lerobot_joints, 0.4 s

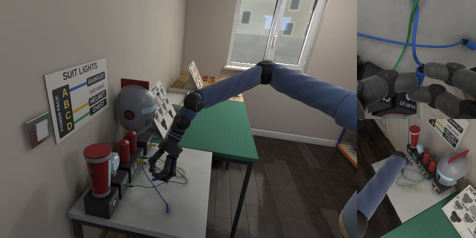R joints 101 51 -113 104 -41 10 -1, 830 -191 87, 23 51 -83, -85 53 8, 0, tips 0 -10 158, 15 18 162, -15 -1 157. Torso joints 664. Base. Camera 565 514 707, 23 -88 -41, -95 -29 8
{"j1.pos": 100.7, "j2.pos": 51.5, "j3.pos": -113.2, "j4.pos": 104.3, "j5.pos": -40.9, "j6.pos": 9.5, "j7.pos": -1.1, "grip.pos": 0, "thumb_x.pos": 0.0, "thumb_y.pos": -9.8, "thumb_z.pos": 158.2, "index_x.pos": 15.2, "index_y.pos": 18.1, "index_z.pos": 162.3, "middle_x.pos": -15.2, "middle_y.pos": -0.5, "middle_z.pos": 157.3, "t1.pos": 664.2, "forward.pos": 0.0, "left.pos": 0.0, "turn_left.pos": 0.0}

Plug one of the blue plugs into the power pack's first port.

{"j1.pos": 100.7, "j2.pos": 50.7, "j3.pos": -111.7, "j4.pos": 104.9, "j5.pos": -42.9, "j6.pos": -6.7, "j7.pos": 24.1, "grip.pos": 0, "thumb_x.pos": 0.0, "thumb_y.pos": 8.2, "thumb_z.pos": 145.2, "index_x.pos": 15.2, "index_y.pos": -2.0, "index_z.pos": 151.2, "middle_x.pos": -15.2, "middle_y.pos": -10.5, "middle_z.pos": 150.3, "t1.pos": 663.8, "forward.pos": 0.0, "left.pos": 0.0, "turn_left.pos": 0.0}
